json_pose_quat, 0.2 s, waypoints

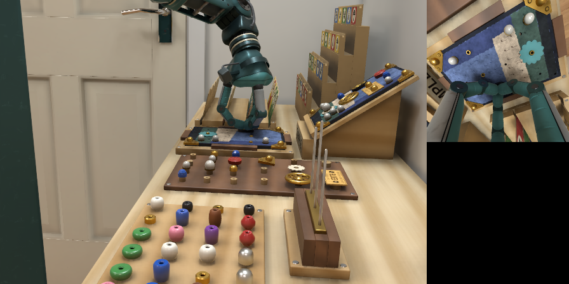R 354 19 20, 0 0 -100, -3 100 0, 0, tips 0 -8 138, 7 4 138, -7 4 138. Base. Camera -110 -777 248, 42 86 -27, 90 -44 2
{"arm": {"position": [0.354, 0.019, 0.020], "rotation": [0.001, 0.016, -1.000, -0.001], "gripper": 0.000, "thumb": [0.000, -0.008, 0.138], "index": [0.007, 0.004, 0.138], "middle": [-0.007, 0.004, 0.138]}, "base": [0.000, 0.000, 0.000]}

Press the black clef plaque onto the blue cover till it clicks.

{"arm": {"position": [0.353, 0.019, 0.008], "thumb": [0.000, -0.005, 0.134], "index": [0.002, 0.001, 0.134], "middle": [-0.002, 0.001, 0.134]}}
